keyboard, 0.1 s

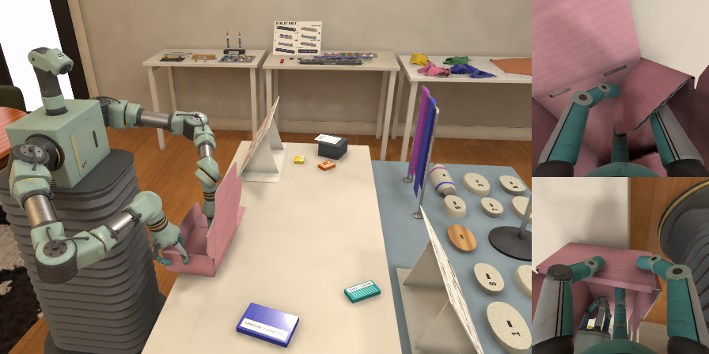R -302 879 1066, 23 96 17, -75 6 65, 53, tips 0 -35 147, 30 17 147, -30 17 147. L -185 925 1255, 11 99 -4, 99 -11 -5, 0, tips 0 5 146, 11 -3 145, -6 -5 146. Base. Camera 942, -1 48 87, 100 2 0

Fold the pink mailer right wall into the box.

R> f1 s1 x1 middle 0 -1 -1 L> a1 f5 w1
